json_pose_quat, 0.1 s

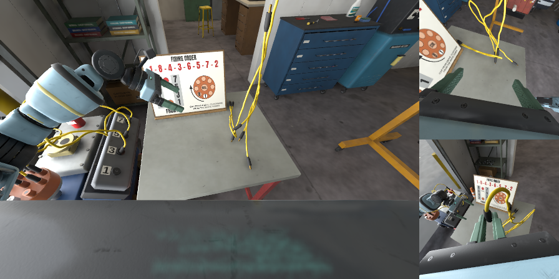R 523 -162 1410, 55 55 -63, 70 -71 -1, 15. L 545 116 1108, 20 -74 -64, -96 -26 0, 110. Base. Head 0 52. Camera 114 0 1416, 62 0 -79, 0 -100 0
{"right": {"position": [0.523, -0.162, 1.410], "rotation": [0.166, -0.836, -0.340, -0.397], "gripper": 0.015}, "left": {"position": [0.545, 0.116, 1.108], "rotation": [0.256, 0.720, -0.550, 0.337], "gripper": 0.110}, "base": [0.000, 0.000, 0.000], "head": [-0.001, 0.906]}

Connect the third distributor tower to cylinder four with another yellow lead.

{"right": {"position": [0.522, -0.162, 1.442], "rotation": [0.165, -0.835, -0.340, -0.401], "gripper": 0.000}, "left": {"position": [0.546, 0.119, 1.100], "rotation": [0.255, 0.720, -0.550, 0.338]}}
